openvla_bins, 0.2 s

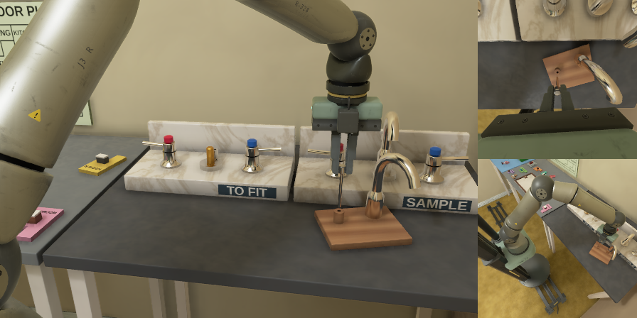R 182 12 792, 3 92 39, 99 2 -12, 12. Base. Camera 460, -3 -92 -39

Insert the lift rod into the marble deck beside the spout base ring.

117 108 133 128 128 128 1 128 128 128
